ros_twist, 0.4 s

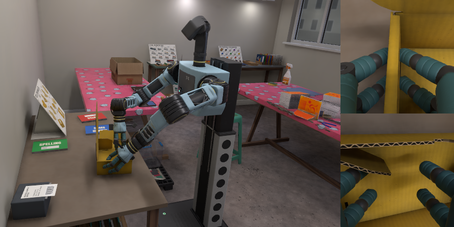R 453 -24 67, 3 24 -97, 11 96 24, 53, tips 19 -37 131, 19 32 131, -19 32 131, -19 -33 131. L 536 115 40, 76 -9 -65, -12 -99 0, 3, tips 19 7 129, 19 -12 131, -19 -11 131, -19 8 129. Base. Camera 703 1252 729, -36 -87 -34, -93 36 6

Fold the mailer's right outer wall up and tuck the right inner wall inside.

right_twist: {linear: {x: -0.006, y: -0.035, z: 0.102}, angular: {x: 0.12, y: 0.16, z: -0.74}}
right_gripper: {position: 0.067}
right_thumb: {thumb_x: 0.000, thumb_y: -0.017, thumb_z: -0.003}
right_index: {index_x: 0.000, index_y: 0.014, index_z: 0.000}
right_middle: {middle_x: 0.000, middle_y: 0.014, middle_z: 0.000}
right_ring: {ring_x: 0.000, ring_y: -0.014, ring_z: 0.000}
left_twist: {linear: {x: 0.000, y: 0.000, z: 0.000}, angular: {x: 0.00, y: 0.00, z: 0.00}}
left_gripper: {position: 0.000}
left_thumb: {thumb_x: 0.000, thumb_y: 0.000, thumb_z: 0.000}
left_index: {index_x: 0.000, index_y: 0.000, index_z: 0.000}
left_middle: {middle_x: 0.000, middle_y: 0.000, middle_z: 0.000}
left_ring: {ring_x: 0.000, ring_y: 0.000, ring_z: 0.000}
cmd_vel: {linear: {x: 0.000, y: 0.000}, angular: {z: 0.000}}
